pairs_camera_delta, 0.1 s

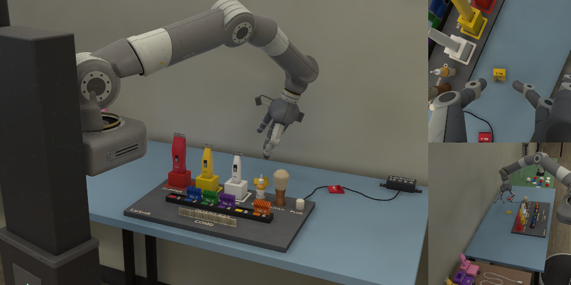R 178 17 1755, -35 88 33, 7 -33 94, 54, tips 0 -40 176, 30 124 158, 0 38 178, -30 116 165. Base. Camera 732, 0 -94 -33

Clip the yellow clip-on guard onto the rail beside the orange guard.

position x=+0 y=+30 z=+11 rotation rx=+0.2 ry=+0.1 rz=-0.4 grip=+1 thumb thumb_x=+0 thumb_y=+0 thumb_z=+0 index index_x=+0 index_y=+0 index_z=+0 middle middle_x=+0 middle_y=+0 middle_z=+0 ring ring_x=+0 ring_y=+6 ring_z=-5 | base forward=+0 left=+0 turn_left=+0.0
